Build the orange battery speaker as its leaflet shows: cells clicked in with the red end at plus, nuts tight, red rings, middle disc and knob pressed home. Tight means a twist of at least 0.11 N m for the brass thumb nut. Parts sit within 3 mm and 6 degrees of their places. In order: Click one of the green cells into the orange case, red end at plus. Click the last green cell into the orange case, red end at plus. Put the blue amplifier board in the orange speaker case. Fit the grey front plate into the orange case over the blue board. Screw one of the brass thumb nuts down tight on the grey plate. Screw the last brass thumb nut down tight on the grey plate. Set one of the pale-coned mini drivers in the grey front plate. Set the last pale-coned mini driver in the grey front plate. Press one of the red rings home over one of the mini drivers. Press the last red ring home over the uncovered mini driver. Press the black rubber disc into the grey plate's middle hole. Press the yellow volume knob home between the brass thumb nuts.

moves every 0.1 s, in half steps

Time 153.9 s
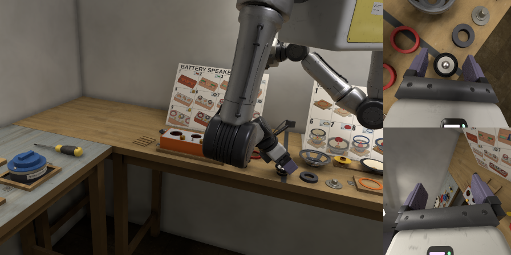C522 R559540547413521545540583538094e661571490 L594621481570569516521500402074e528567402

hold
L500500500500500500474
hold
hold
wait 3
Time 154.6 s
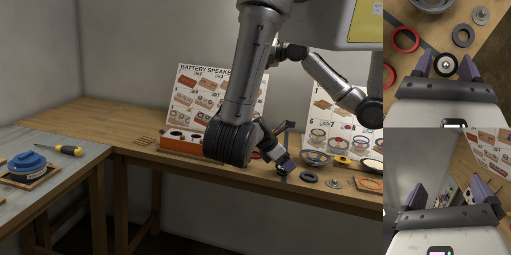C522 R559540547413521545540583538094e661571490 L594621481570569516521500402061e528567402

hold
hold
L499496502
L495478503500498500493
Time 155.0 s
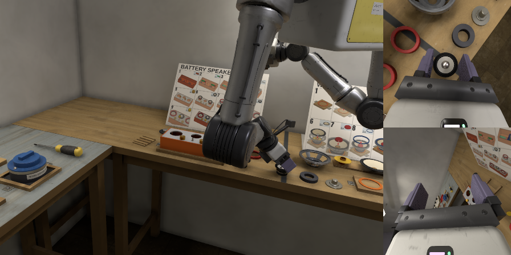C522 R559540547413521545540583538094e661571490 L594620481570569516521500402054e528567402

L485460508499492502504
L458452522499478502500
L432456537500464500500e481490476
L412462548501454498500
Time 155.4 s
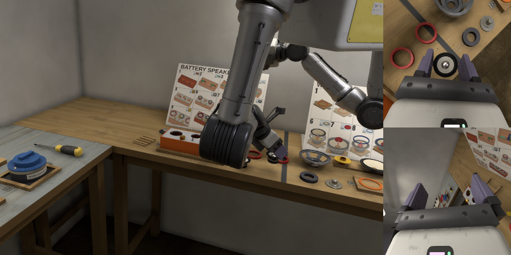C522 R559541547413521545540583538094e661571490 L583610487566570529540500408054e526566399

L399468554500448500500
L394470557500446500500
L393470558500444500500
L390470559500444500500
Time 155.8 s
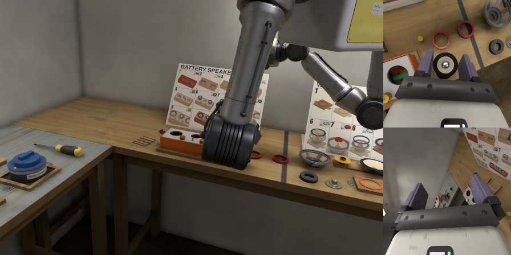C522 R559540547413521545540583538094e661571490 L560604499549570552573500432054e526565395

L391472554500444500500
L395478553502446501500e527508512
L405490547502452501500
L431508535500464500500
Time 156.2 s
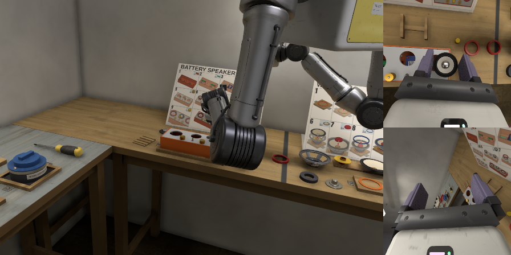C522 R559540547413521545540583538094e661571490 L538600510527569567593500462054e531566397

L458520522500478500500
L481518510500490500500
hold
L499502502
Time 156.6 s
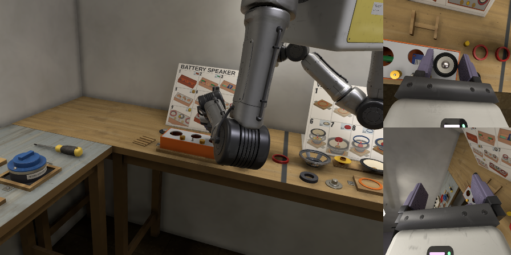C522 R559540547413521545540583538094e661571490 L534603512522569568595500469054e533567399

hold
hold
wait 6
L500512500
L500522500
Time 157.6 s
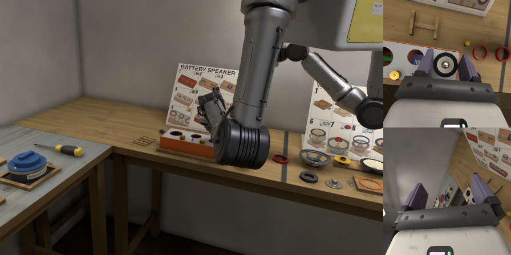C522 R559540547413521545540583538094e661571490 L534603512523569568595500469054e534567399

L501526498
L498526499499498502500
L498526499
L500524500
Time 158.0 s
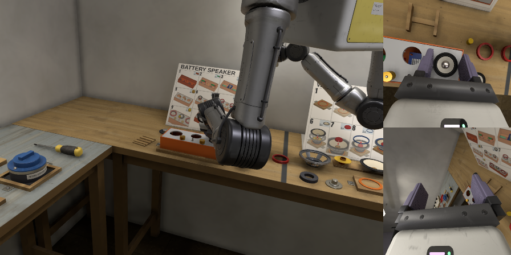C522 R559540547413521545540583538094e661571490 L534610512522570568595500470054e535568400

L500516500
L500506500
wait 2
L500500500500500500510
L500500500500500500508
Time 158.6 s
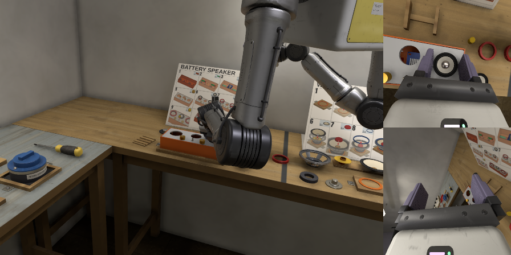C522 R559540547413521545540583538094e661571490 L534612512522570568595500470054e535568400

hold
hold
hold
hold
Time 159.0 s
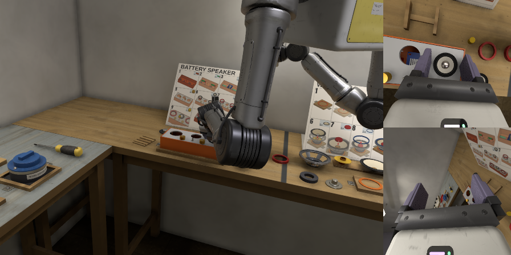C522 R559540547413521545540583538094e661571490 L534612512522570568595500470062e535568400

hold
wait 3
L508482494500502500512
L521468484501506498500e498494477
L548474465503510500500e504488461
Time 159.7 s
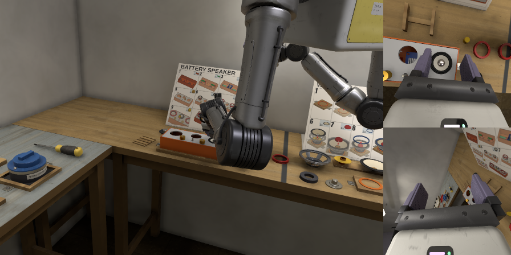C522 R559540547413521545540583538094e661571490 L537608510524569568594500467062e535567398

L572492446503514500500
L586506439501518498500
L582514444501518498500
L560518457500512500500
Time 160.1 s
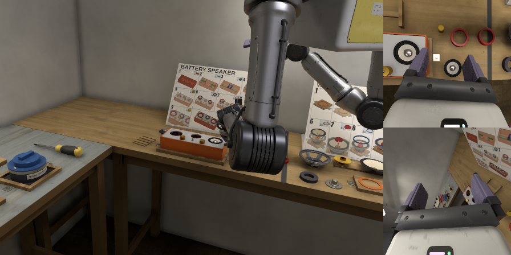C522 R559540547413521545540583538094e661571490 L555609497532568565590500456074e539563388

L539520470500508500500
L520514486
L507506495
hold
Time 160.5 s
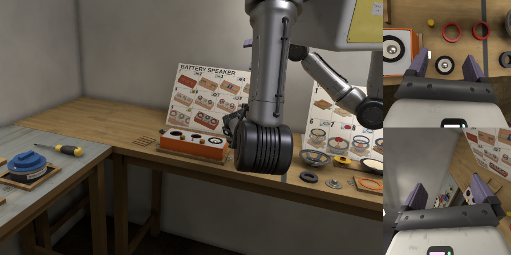C522 R559540547413521545540583538094e661571490 L558612494534568565589500454074e541562385

hold
hold
hold
L501520498e486500504
L501538496e485502505
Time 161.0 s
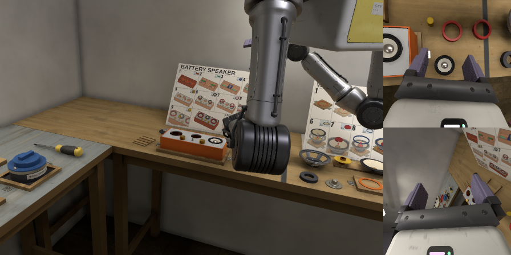C522 R559540547413521545540583538094e661571490 L559614494534569565589500454074e540562385

L501540496e491504508
L501534498e494504508
L500522500e495502506
L500508500500502500500e499500502
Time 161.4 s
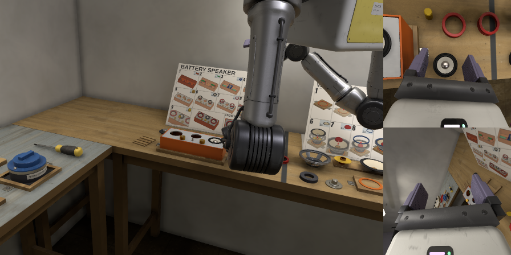C522 R559540547413521545540583538094e661571490 L559621494534568565589500454074e538563387

hold
hold
L500500500500500500474
hold
hold
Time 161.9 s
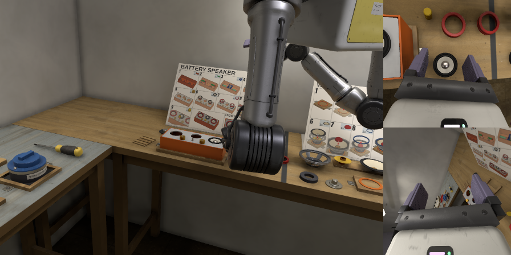C522 R559540547413521545540583538094e661571490 L559621494534568564588500453073e538563387

hold
hold
hold
L500496500
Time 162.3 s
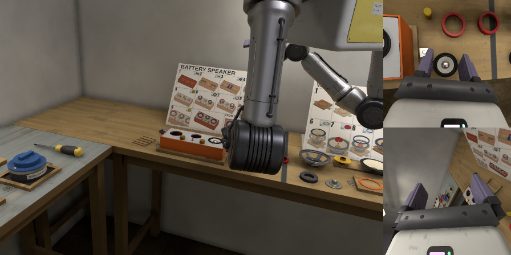C522 R559540547413521545540583538094e661571490 L559621494534568564588500453054e538563387

L500478500500500500493
L500456500500498500504
L495438503
L484432510500496500500
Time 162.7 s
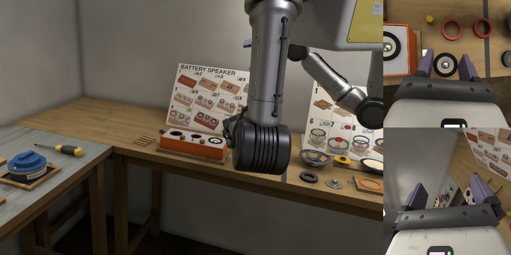C522 R559540547413521545540583538094e661571490 L558612494534569565589500454054e540562384

L458436522500490500500
L431448535501484498500e483508517
L406466546503478500500e473514532
L389480553502474501500e474518543
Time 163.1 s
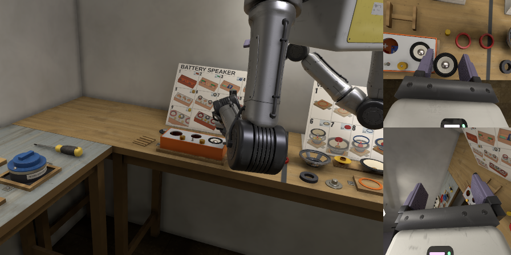C522 R559540547413521545540583538094e661571490 L545601500526568568593500464054e538563388

L385486558500472500500e477520552
L384488559500472500500e497522563
L383490558500472500500e509524570
L385492555500472500500e496520573
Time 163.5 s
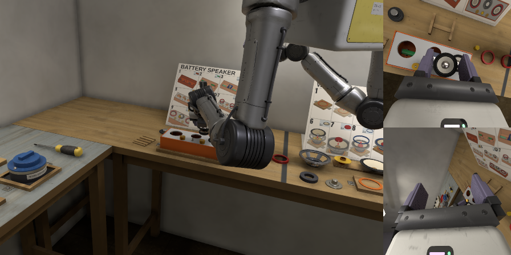C522 R559540547413521545540583538094e661571490 L519599513512568572599499484054e535568401

L389498553499472502500e486516572
L396504548499474502500e503516576
L426518534500482500500e511512562
L459530520500490500500e504506535
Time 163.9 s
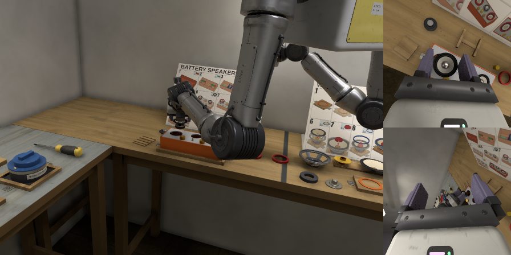C522 R559540547413521545540583538094e661571490 L498600523500568573600499501054e534571416

L482524509500494503500e501502514
hold
L501502498500500500500
hold
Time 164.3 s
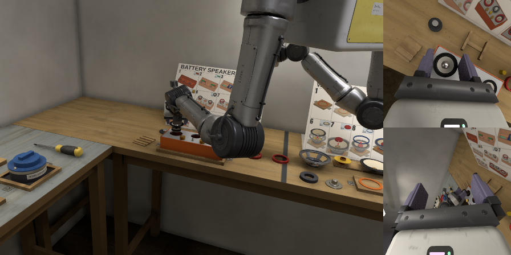C522 R559540547413521545540583538094e661571490 L496603524497568573600500504054e535571418

hold
hold
hold
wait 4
L500510500
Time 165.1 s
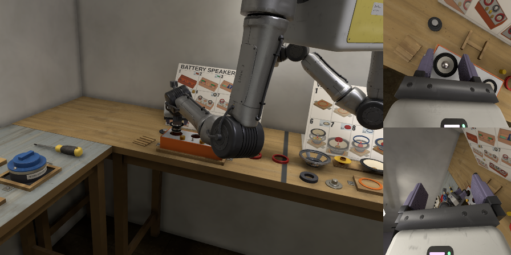C522 R559540547413521545540583538094e661571490 L496603524497568573600500504054e534571417

L500522500
L500528500
L500528500
L500526500
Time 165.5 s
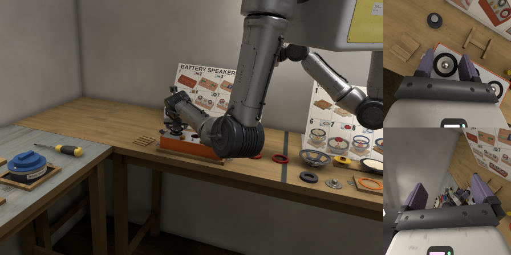C522 R559540547413521545540583538094e661571490 L496608524497568573600500504054e535571418

L500524500
L500516500
L500506500
hold
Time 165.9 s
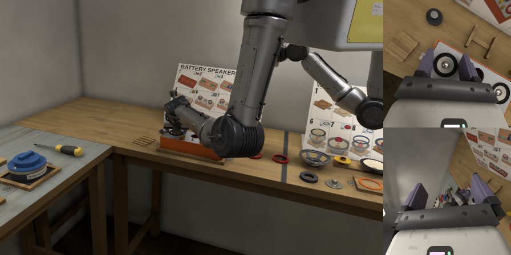C522 R559540547413521545540583538094e661571490 L496612524497568573600500504054e535571418

hold
L500500500500500500510
L500500500500500500508
hold
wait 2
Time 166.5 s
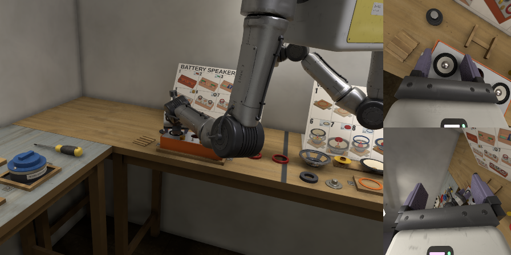C522 R559540547413521545540583538094e661571490 L496612524497568573600500504062e535571418

hold
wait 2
L513480498500502500520
L532462496500508500500
L567470492500516500500
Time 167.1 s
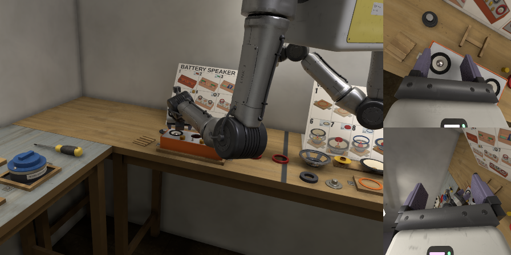C522 R559540547413521545540583538094e661571490 L499608524499568573600500501065e536571417

L598486489500524500500e522496468
L621498484500528500500e524496463
L628504483500532500500
L632506481500532500500
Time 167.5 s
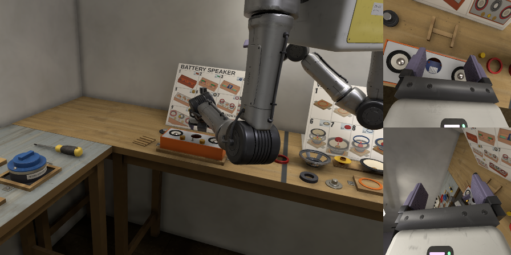C522 R559541547413521545540583538094e661571490 L527607520516568571598500478082e542571410

L633506482501532498500
L633506482501532498500
L632506481500532500500e524494484
L632506481500534500500
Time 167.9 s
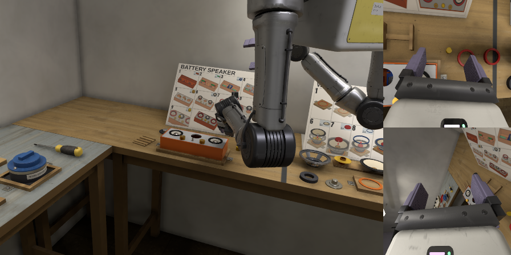C522 R559540547413521545540583538094e661571490 L552608517530568567591500459082e549569405

L630508479500534500500
L629508481498532499500
L630508479500532497500
L625512480501530498500e523498507
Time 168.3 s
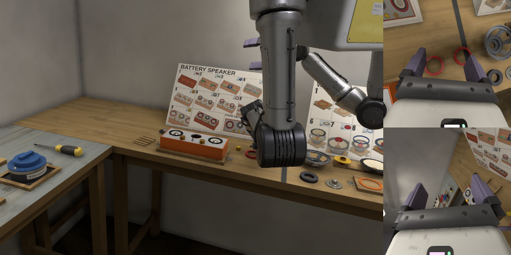C522 R559540547413521545540583538094e661571490 L581609512546568557578500438082e556569404

L612520482500528500500e521500512
L578528488500520500500e514502514
L545532494500512500500e505502512
L518524497e499502507
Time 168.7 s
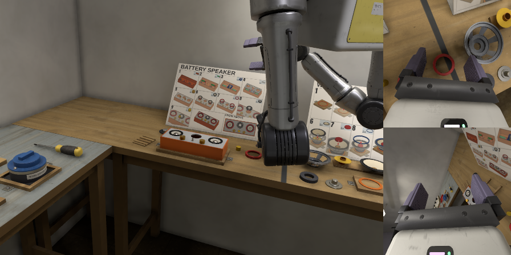C522 R559540547413521545540583538094e661571490 L599616509554568550567501426082e559569407

L504510498
hold
hold
hold
L496522502
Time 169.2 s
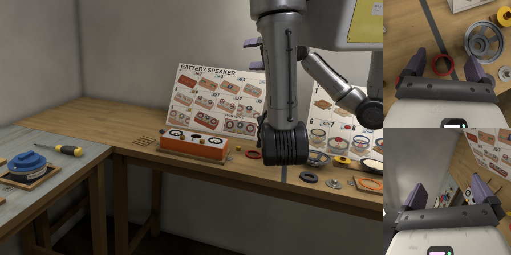C522 R559540547413521545540583538094e661571490 L600616509554568550567500426082e559569407

L496544502
L496546502
L497536500
L498522499
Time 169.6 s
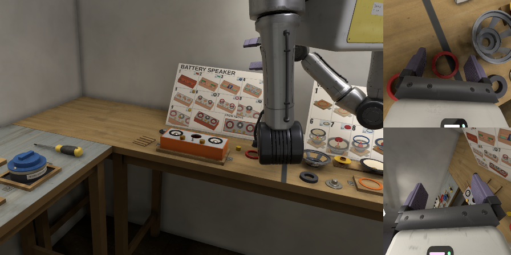C522 R559540547413521545540583538094e661571490 L599625509554568550567500426082e558570410

L501510498
hold
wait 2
L499500502500500500470
hold
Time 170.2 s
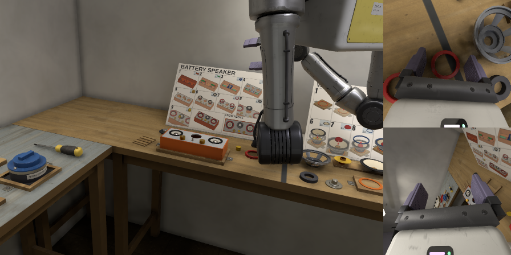C522 R559540547413521545540583538094e661571490 L599626509554568550567500426082e557570410

L500500500
hold
hold
hold
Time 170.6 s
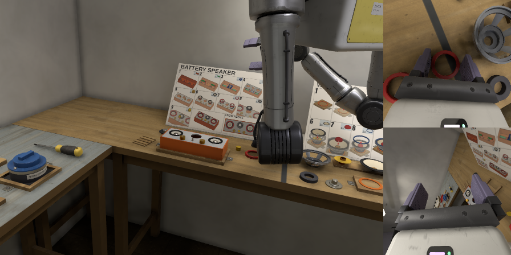C522 R559540547413521545540583538094e661571490 L599626509554568550567500426062e557570410

hold
hold
L500496500
L497478500
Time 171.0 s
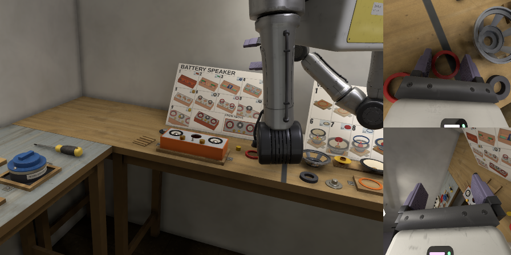C522 R559540547413521545540583538094e661571490 L599625509554568550567500426061e558570410

L492458501500498500500
L467448501500492500500
L439450504498486499500e484496476
L410458505498480499500e471498475
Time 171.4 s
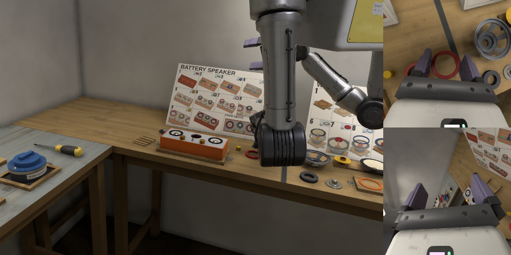C522 R560540547413521545540583538094e661571490 L590615510551568553573500431061e557569406

L391468505500476500500e468498476
L384474504500472500500e470498477
L380478506500472500500
L377478506502472501500
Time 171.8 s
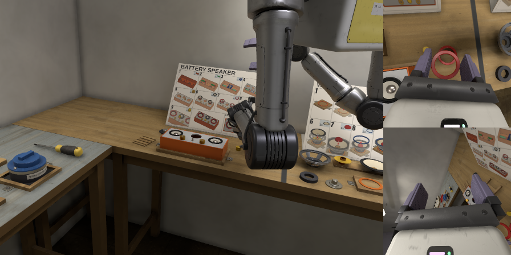C522 R559541547413521545540583538094e661571490 L567610510541568561584499445061e550568401

L376478507502470501500
L383482505500472500500
L395486506500476500500e472500499
L417494505500480500500e476500501
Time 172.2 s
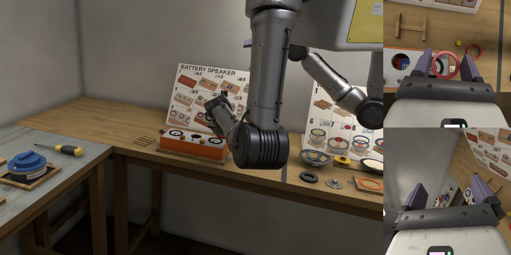C522 R559540547413521545540583538094e661571490 L540605512526568569594500465061e544568400

L442504503500486500500e483500501
L473508501500492500500
L492506501
hold
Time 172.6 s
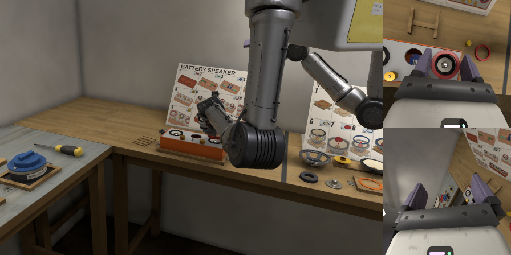C522 R559540547413521545540583538094e661571490 L534607512523568570595499470061e542568400

hold
hold
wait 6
L501510498
L501522498
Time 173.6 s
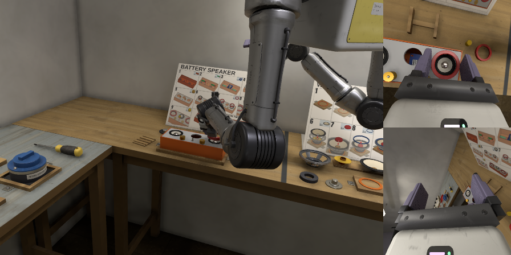C522 R559540547413521545540583538094e661571490 L534607512523568570595499470061e542568400

L501522498
L500516500
L500514500
L501514498
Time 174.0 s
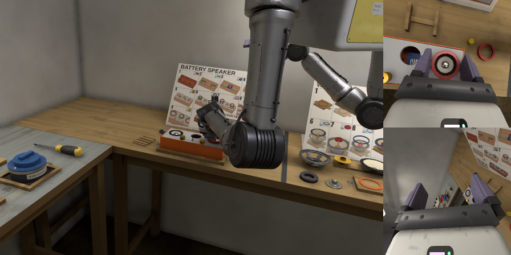C522 R559540547413521545540583538094e661571490 L534611512523568570595500470061e542568401

L503520497
L504524495
L504524495497500500500
hold
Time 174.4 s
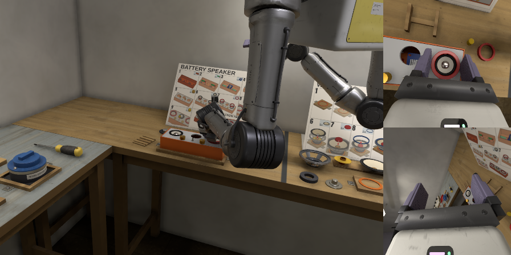C522 R559540547413521545540583538094e661571490 L534611512523566571595500469062e542568400

hold
L505524494
L505526494
L505528494
